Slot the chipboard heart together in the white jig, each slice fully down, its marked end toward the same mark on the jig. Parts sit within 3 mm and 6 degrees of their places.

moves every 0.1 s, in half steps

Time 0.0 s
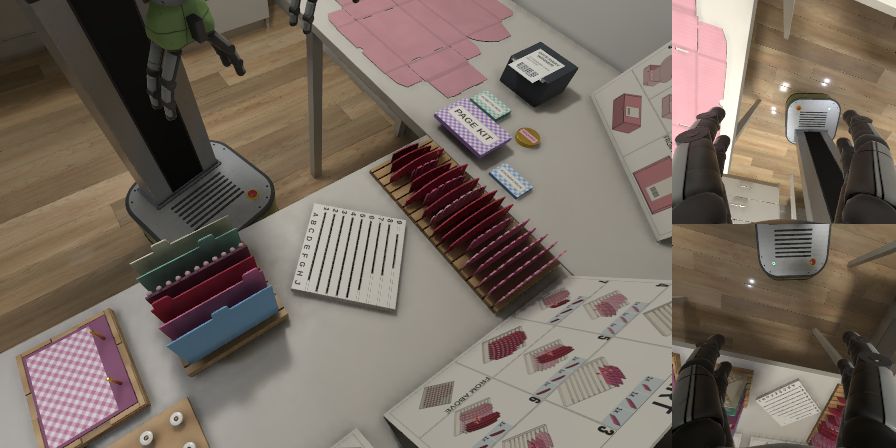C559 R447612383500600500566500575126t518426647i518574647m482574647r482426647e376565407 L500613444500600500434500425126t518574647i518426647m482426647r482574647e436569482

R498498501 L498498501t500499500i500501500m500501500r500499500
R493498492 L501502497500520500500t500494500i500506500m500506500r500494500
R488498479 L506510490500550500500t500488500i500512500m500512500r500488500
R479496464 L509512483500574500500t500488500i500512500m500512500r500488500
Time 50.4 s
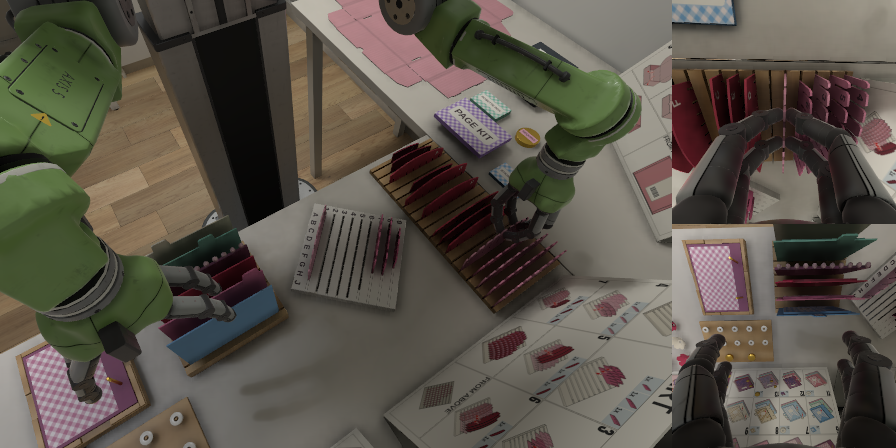C559 R456606276500600500583500556126t518426647i518574647m482574647r482426647e436558349 L585648337496599489555493417000t519508647i518492648m482492647r482508647e536581401

Lt500486493i500521489m500519490r500481490
Lt500474484i500536474m500535476r500465476
Lt500467476i500545463m500543464r500457465
L499496501i500544463m500542465
L497484503r500459467
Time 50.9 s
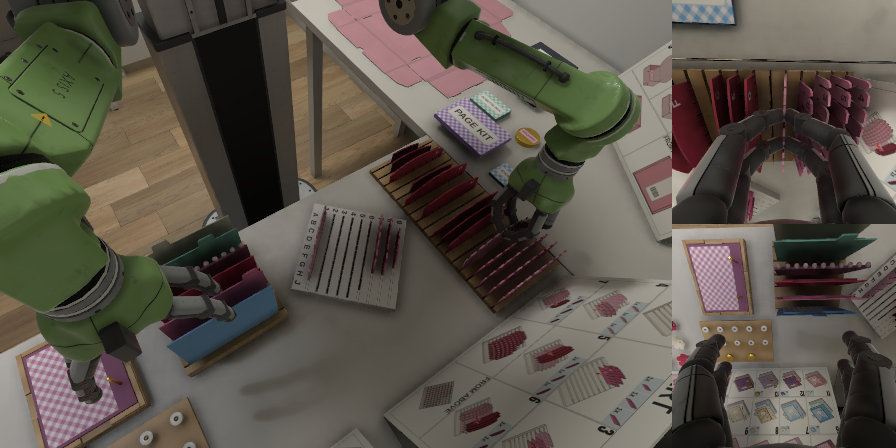C559 R456606276500600500583500556126t518426647i518574647m482574647r482426647e436558349 L585648337496599489555493416000t519506646i518494646m482494645r482506645e536581401

L497468503
L493454501t500469478
L486444500
L473434496500498500500
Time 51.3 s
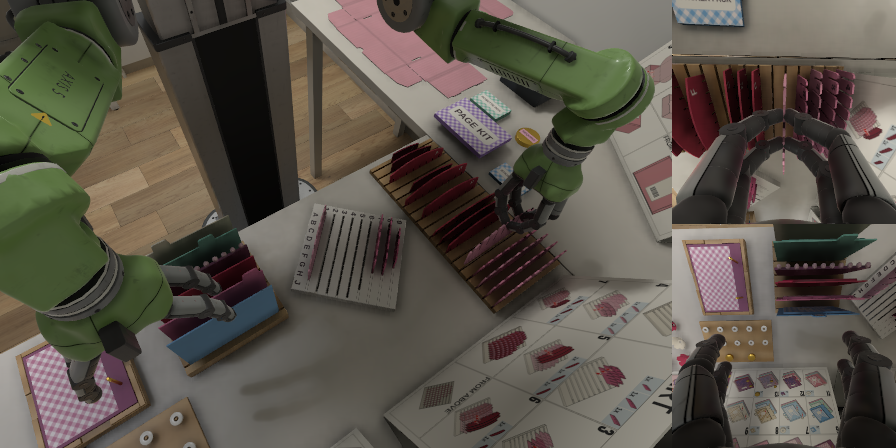C559 R456606276500600500583500556126t518426647i518574647m482574647r482426647e436558349 L584639337496599488555492417000t519505646i518494646m482494645r482506645e534580402

L456432493499496501500
L426450494501488501500
L398472500503478503500
L381486503504470504500
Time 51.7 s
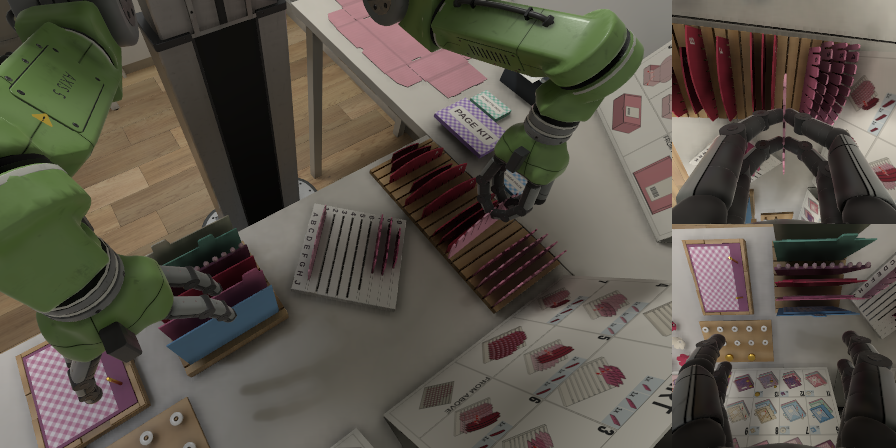C559 R456606276500600500583500556126t518426647i518574647m482574647r482426647e436558349 L569628336497599488562492422000t519505646i518494646m482495645r482506645e527580405

L378492502503462506500
L377496504503458506500
L377498504503456506500e465504532
L378500502503456506500e472504528
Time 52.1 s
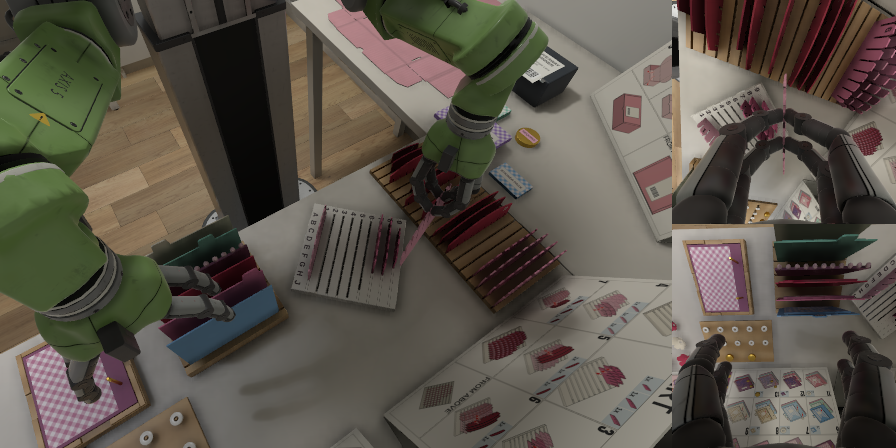C559 R456606276500600500583500556126t518426647i518574647m482574647r482426647e436558349 L543627336498599489583495444000t519505646i518494646m482495645r482506645e517581413

L378504502503456506500
L378506502503458506500
L378508502500464506500
L388516504500474506500
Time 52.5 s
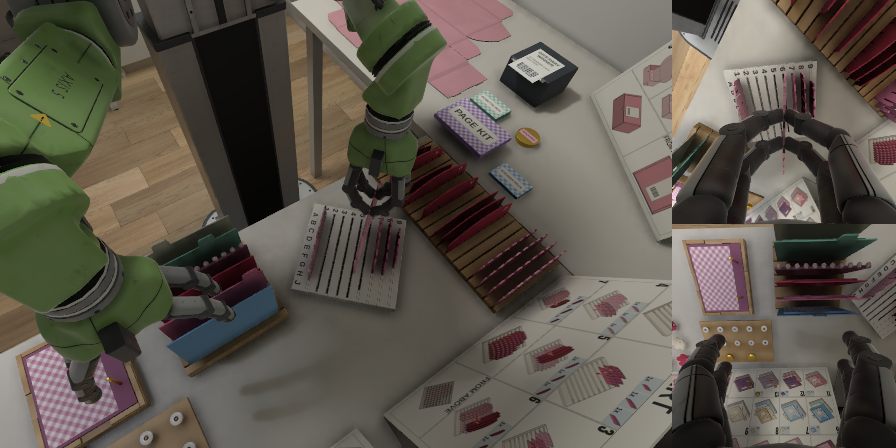C559 R456606276500600500583500556126t518426647i518574647m482574647r482426647e436558349 L517628336499599490596498471000t519505646i518494646m482495645r482506645e513580418

L404528505500482506500
L441546503500490503500
L476560501
L493556501
